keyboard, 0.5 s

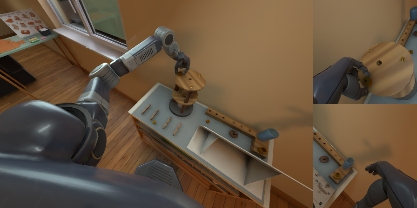R 666 424 33, 0 100 0, 39 0 92, 96, tips 15 -12 123, 21 106 124, 4 106 125, -13 107 122, -28 104 102. L 143 403 510, 0 100 0, -91 0 -41, 12, tips 3 -28 124, 26 -65 125, 7 -45 69, -10 -42 62, -21 -41 56. Base. Head 23 55. Camera 724, 0 82 57, 100 0 0

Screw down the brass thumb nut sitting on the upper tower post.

L> x12 thumb 5 -13 -2 index -3 13 -2
